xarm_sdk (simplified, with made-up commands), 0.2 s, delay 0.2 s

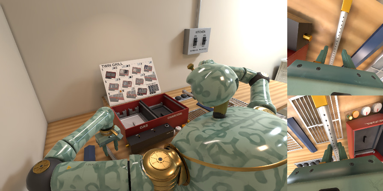R 485 -272 182, 21 0 -98, 0 100 0, 19. L 445 317 47, 0 -1 -100, -19 98 -1, 44. Base. Camera -125 395 606, 82 -39 -43, -45 -89 -4
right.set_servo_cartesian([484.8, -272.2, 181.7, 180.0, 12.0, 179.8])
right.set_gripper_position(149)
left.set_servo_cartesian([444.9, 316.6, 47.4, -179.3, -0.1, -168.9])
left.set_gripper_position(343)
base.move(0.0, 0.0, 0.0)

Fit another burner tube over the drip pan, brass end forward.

right.set_servo_cartesian([485.2, -272.4, 181.8, 180.0, 12.0, 179.8])
right.set_gripper_position(0)
left.set_servo_cartesian([440.2, 315.2, 16.3, -179.2, -0.3, -169.0])
